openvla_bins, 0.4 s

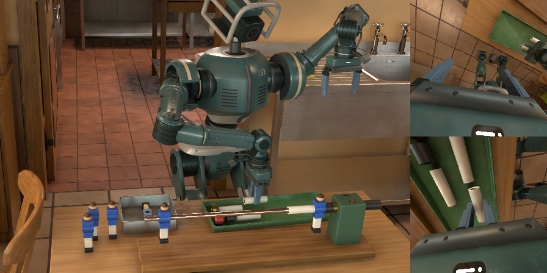R 165 204 1959, -4 92 39, -26 -38 89, 20. L 447 -151 1983, -5 92 39, -91 12 -39, 110. Base. Camera 984, 5 -92 -39

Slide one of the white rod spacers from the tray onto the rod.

77 112 84 128 130 129 0 128 128 128 128 128 128 255 128 128 128
